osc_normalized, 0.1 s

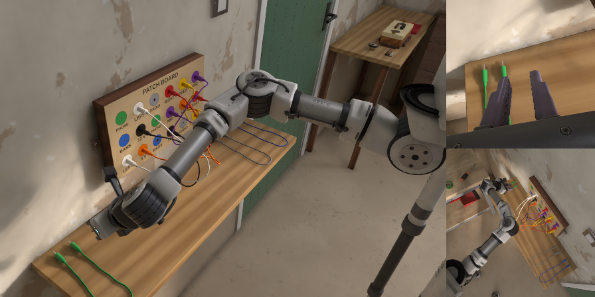R 855 294 954, 70 -20 -69, -27 -96 0, 24. Base. Camera 417 737 1608, 26 -75 -61, -93 -36 5

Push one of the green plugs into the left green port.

[0.056, 0.104, -0.080, 0.000, 0.000, 0.000, 0.57, 0.000, 0.000, 0.000]
